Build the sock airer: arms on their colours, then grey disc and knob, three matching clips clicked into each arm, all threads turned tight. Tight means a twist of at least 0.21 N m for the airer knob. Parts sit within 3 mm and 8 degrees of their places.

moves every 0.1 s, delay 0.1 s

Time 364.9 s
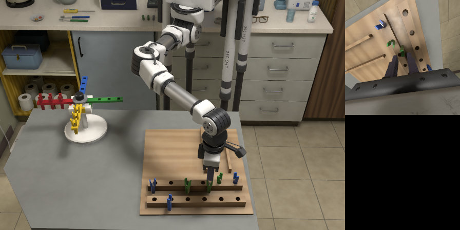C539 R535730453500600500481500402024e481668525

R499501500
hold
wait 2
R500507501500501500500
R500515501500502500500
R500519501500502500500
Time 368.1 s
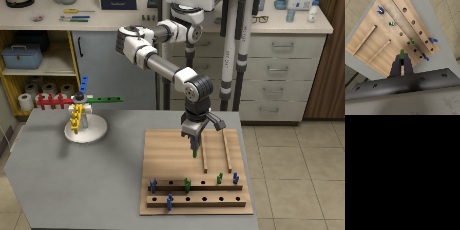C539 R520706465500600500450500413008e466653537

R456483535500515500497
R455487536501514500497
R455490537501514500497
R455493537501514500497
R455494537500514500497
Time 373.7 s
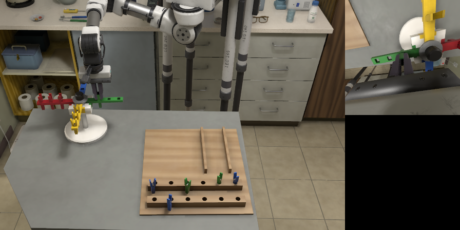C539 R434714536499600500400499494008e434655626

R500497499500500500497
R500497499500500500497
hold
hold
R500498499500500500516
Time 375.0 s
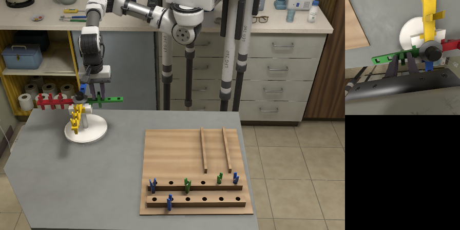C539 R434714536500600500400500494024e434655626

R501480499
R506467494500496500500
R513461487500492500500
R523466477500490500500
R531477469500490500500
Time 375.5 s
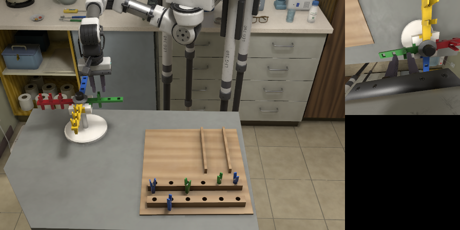C539 R436702533500600500401500489024e436650623

R536490463500490500500
R538499461500490500500
R538506462500490499500
R538510462500490499500
R537513462500490500500
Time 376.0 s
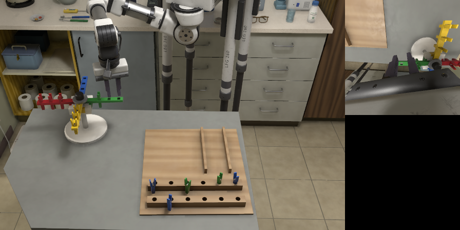C539 R454697515500600500404500471024e435646603

R538514462499490500500
R537515463499490500500
R537516464500490500500
R537516463500490500500
R537516463499490500500
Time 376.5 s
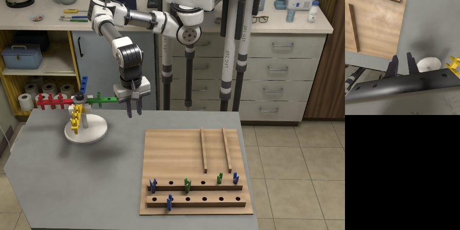C539 R473704496500600500411500455024e438648579

R537515463499490500500
R537516463500490500500
R537516463500490500500
R537516463499490500500
R537516464499490500500
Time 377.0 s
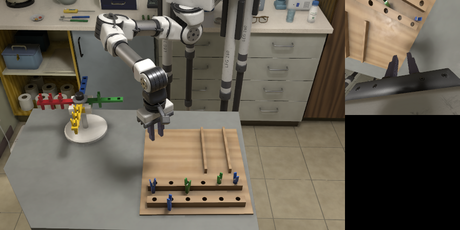C539 R492712477500600501420500439024e448654555

R537516464499490500500
R536517464500490500500
R535519465500490500500
R529524471499490500500
R521528479499490500500
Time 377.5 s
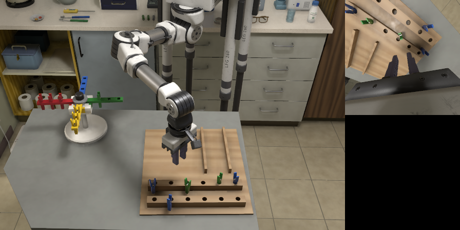C539 R511721458500600501432501426024e465661536

R511525489
R504517495
R500509499
R499504500
hold
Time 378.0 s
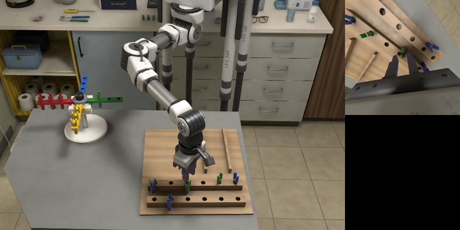C539 R517731452500600500439500421024e471667530

hold
hold
R499507500
R498515500500499500500
R498519500
R500518500
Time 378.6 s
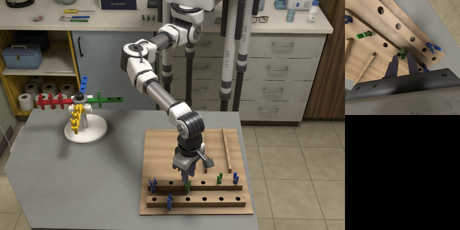C539 R516734452500600500440500420024e471669530

R501513500
R500509500500500500482
R500506500
R500504500
R500502500
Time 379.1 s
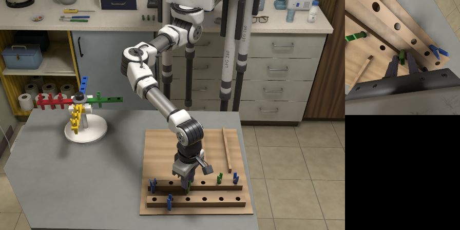C539 R516740452500600500440500420024e471672530

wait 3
R500500500500500500497
R500500500500500500497
R500500500500500500497
R500500500500500500497
R500499500500500500497
R500491500500500500497
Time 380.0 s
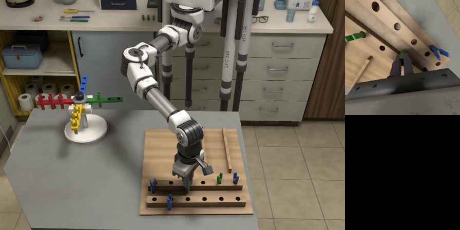C539 R516741452500600500440500420008e471672530

R500480500500501500497
R498466501500504500497
R496455504500508500497
R491450510500510500497
R486451516500510500497
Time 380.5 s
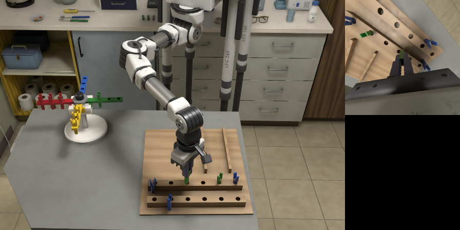C539 R515726453500600500434500425008e470665531

R480456523500510500497
R475461528500510500497
R471468533501510500497
R468473536501510500497
R467478538500510500497
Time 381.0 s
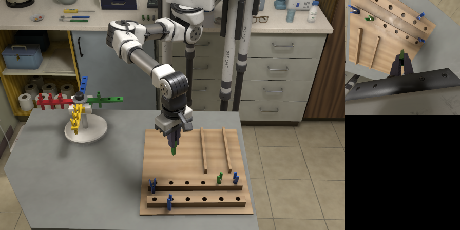C539 R503706467500600500422500438008e459653543

R465482539500510500497
R464486540501510500497
R464489540501510499497
R464491541501510500497
R464492541500510500497
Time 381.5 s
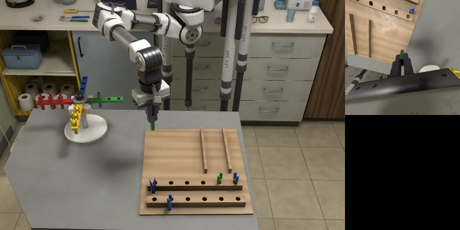C539 R485698488500600499412500453008e445646565

R464493541500510500497
R464495541501510500497
R464495542501510500497
R464495542501510500497
R463494541500510500497
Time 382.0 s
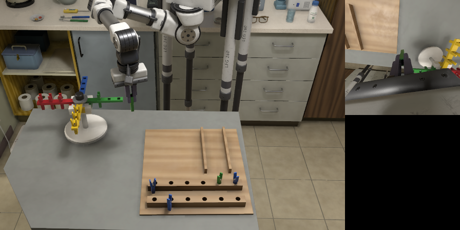C539 R467695509500600500405500469008e437644591

R464495541500510500497
R464496541500510500497
R465498541501510500497
R468505536501510500497
R475513529501510500497
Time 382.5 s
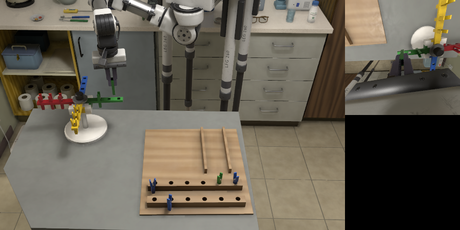C539 R449693530500600500401500487008e436644617

R485516517500506500497
R494514507500502500497
R499509501500500500497
R500504499500500500497
R500501499500500500497
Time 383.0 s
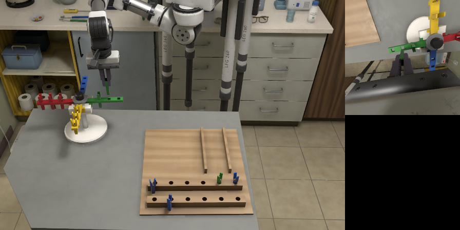C539 R443699536500600500400500494008e437648626

R500500500500500500497
R500500500500500500497
R500500500500500500497
R500500500500500500497
R500500500500500500497
R500500500500500500497
R500500500500500500497
R500501500500500500497
R500506500500500500497
R500512500500500500497
R500514500500500500497
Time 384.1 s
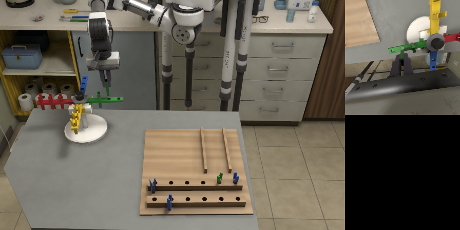C539 R443701536500600500400500494008e437649626

R500512500500500500497
R500509500500500500497
R500507500500500500497
R501504500500500500497
R501502500500500500497
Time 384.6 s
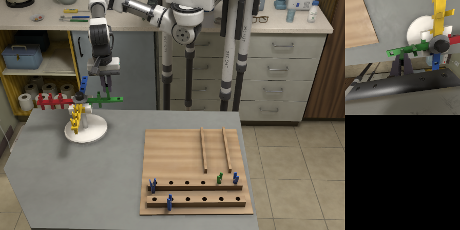C539 R443706536500600500400500494008e436651626

R500500500500500500497
R500500500500500500497
R500501500500500500497
R500507500500500500497
R500513500500500500497
R500517500500500500497
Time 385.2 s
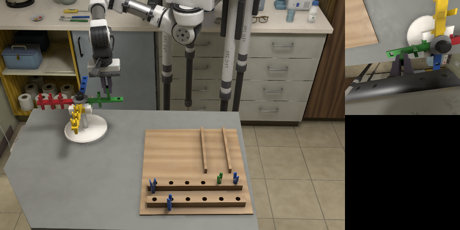C539 R443708536500600500400500494008e435652626

R500517500500500500497
R500514500500500500497
R500511500500500500497
R500510500500500500497
R500513500500500500497
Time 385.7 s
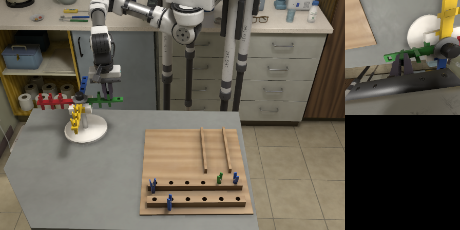C539 R443714536500600499400500494008e435655626

R500513500501500500497
hold
hold
R500505500
R500499500
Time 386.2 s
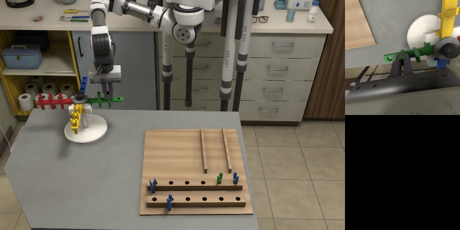C539 R443714536500600500400500494008e434655626

R500497500500500500497
R500497500500500500497
R500497500500500500497
hold
R500497500500500500497
hold
R500497500500500500516
R500498500
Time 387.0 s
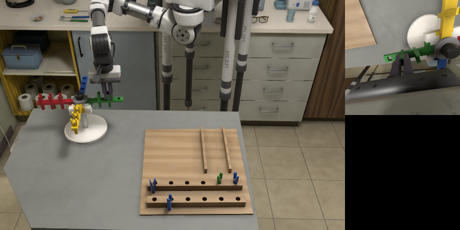C539 R443714536500600500400500494008e435654626

R500499500
R500500500
hold
hold
hold
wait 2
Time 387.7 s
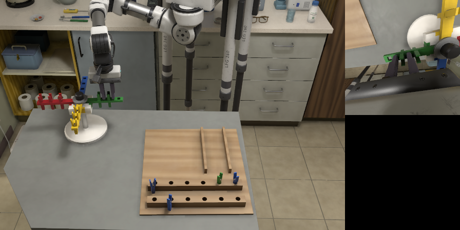C539 R443714536500600500400500494024e435654626

R500491500
R501480499500501500500
R506467495500503500500
R514461489500506500500
R527465479500508500500
R538475471500508500500e497491464
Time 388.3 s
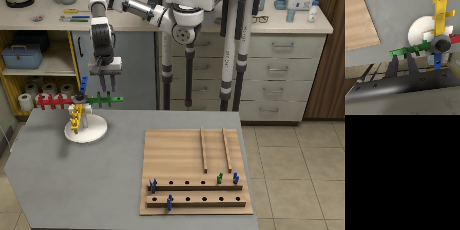C539 R446702534500600500400500498024e436648624

R544488466500508500500e494502454
R545499464500508500500e497500451
R546507464500508500500e501498450
R546510464500507500500e501508446
R546513464500507500500e503511445
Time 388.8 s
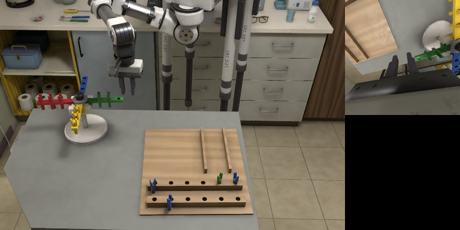C539 R467697517500600500401500513024e435645601

R545516464500508500500
R545516465500508500500
R545516466500508500500
R545516465499508500500
R545516465499508500500
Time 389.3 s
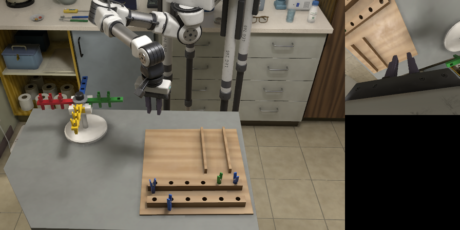C539 R491704499500600501403500526024e441647574

R545515465500507500500
R545515465500507500500
R545516465499508500500
R545516465499508500500
R545515465499508500500
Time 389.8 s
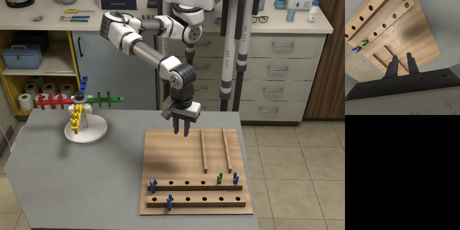C539 R514712481500600501408500539024e455649549

R545516465500507500500
R544518465500507500500
R542520467499508500500
R535524473499508500500
R525527481499507501500
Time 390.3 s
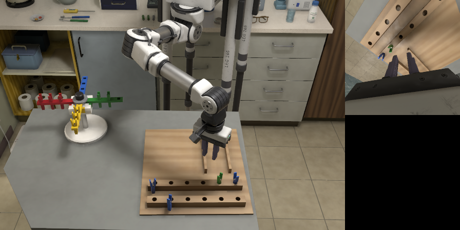C539 R536721463500600501414500551024e476655530

R512524489
R504517496499502500500
R499510500
hold
hold
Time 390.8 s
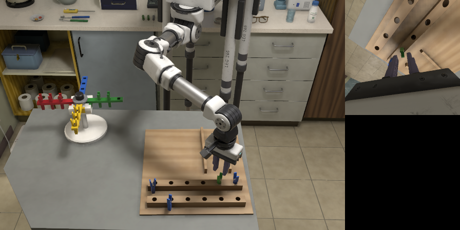C539 R543731458500600500418500557024e484661524

hold
hold
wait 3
R500507500
R501515500
R501519500
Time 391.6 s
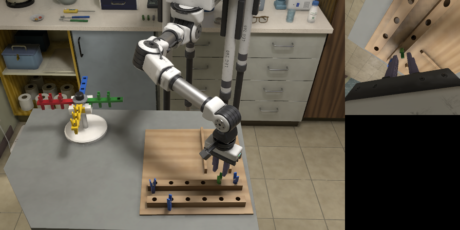C539 R543733458500600500418500557024e483662524

R500518500
R500514500
R500510500500500500482
R500505500
R500503500
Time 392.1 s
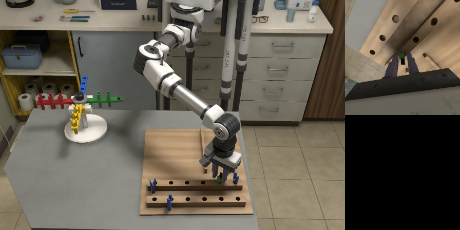C539 R543740458500600500418500557024e484666523

R500502500
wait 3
R500501500500500500497
R500501500500500500497
R500501500500500500497
R500501500500500500497
R500499500500500500497
R500492500501500500497
R500481500501500500497
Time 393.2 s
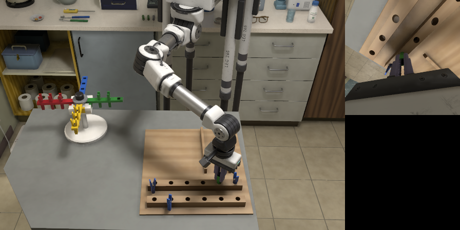C539 R543741458500600500418500557008e484666523

R498465501500500500497
R496454503500500500497
R489449509500497500497
R482449515500494500497
R473453522500492500497
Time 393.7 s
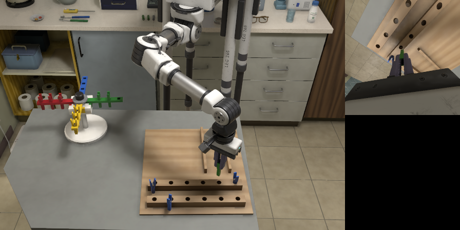C539 R541723460500600500417500556008e482657526

R468459528500491500497e466480528
R463467532500491499497
R460473534501491499497e460495533
R457479536501491500497e459503535
R456484537501492500497e460505538
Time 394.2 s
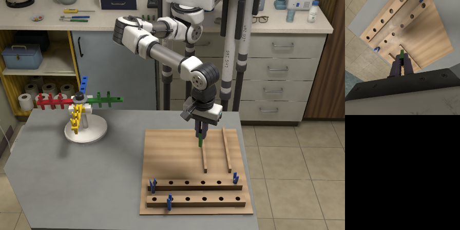C539 R525703474500600499410500543008e464647541

R455488538501492500497e462503542
R455490539501491500497
R455492539500491500497
R455494539500492500497
R455495539501492499497
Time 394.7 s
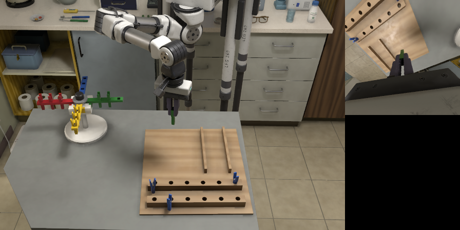C539 R502697494500600499404500529008e445648563

R455495539501491499497e479501554
R454494539501491500497
R454494539500491500497
R455495539500492500497
R455495539500492500497
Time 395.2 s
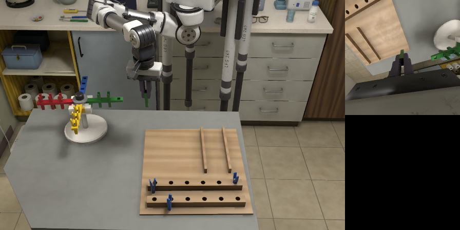C539 R479694514500600500401500514008e435651591

R455496539501491500497e497506553
R456498538501491500497e503497553
R462505533500492500497e506495548
R470512526500492500497e504503537
R483516515500495500497
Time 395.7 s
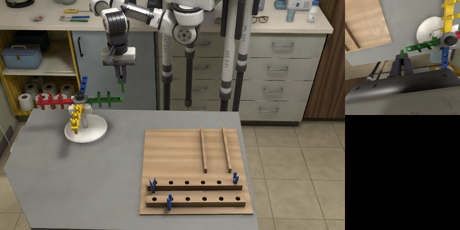C539 R457693533500600500400500499008e434653618

R493515505500498501497
R499509500500500501497
R501504500500500500497
R500501500500500500497
R500501500500500500497
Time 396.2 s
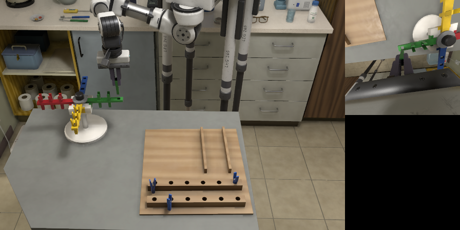C539 R452699537500600500400500494008e434656624

R500500499500500500497
R500500500500500500497
R500500500500500500497
R500500500500500500497
R500500500500500500497
R500500500500500500497
R500501500500500500497
R500506500500500500497
